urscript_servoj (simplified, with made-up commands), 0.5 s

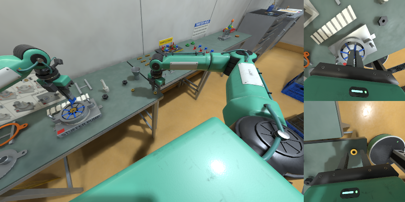R joints 87 57 -94 109 86 -84 -52, 553 -300 31, 0 0 -100, -97 -24 0, 38. L joints 92 35 -84 93 -89 96 25, 626 165 137, 0 0 -100, -54 -84 0, 5. Torso joints 574. Base. Camera 123 -38 520, 56 -30 -77, -48 -88 0
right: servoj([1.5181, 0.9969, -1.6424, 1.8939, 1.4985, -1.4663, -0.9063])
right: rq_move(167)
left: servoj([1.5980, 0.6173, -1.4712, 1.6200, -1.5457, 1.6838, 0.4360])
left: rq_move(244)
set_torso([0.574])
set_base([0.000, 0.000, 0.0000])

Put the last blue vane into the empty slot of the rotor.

left: servoj([1.5682, 0.6148, -1.4844, 1.6326, -1.5708, 1.6558, 0.3787])
left: rq_move(255)
set_base([0.000, 0.000, -0.0001])
